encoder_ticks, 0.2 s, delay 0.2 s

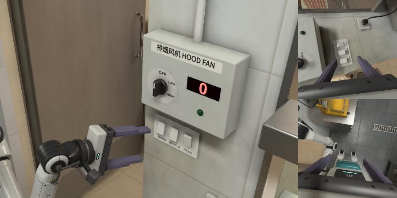R joints 159 -3 -110 62 -19 107 -118, 303 39 1338, 0 0 -100, 0 -100 0, 128. L joints 52 -10 8 116 102 91 99, 449 490 1249, 24 94 -26, -7 -25 -97, 82. Torso joints 380. Camera 953 -106 1833, -55 68 -49, 77 64 3
3859,2015,791,2749,1827,3267,711,128,2643,1937,2138,3373,3203,3078,3171,82,380

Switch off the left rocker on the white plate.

3859,2015,791,2749,1827,3267,711,128,2622,1900,2089,3369,3150,3101,3207,128,380
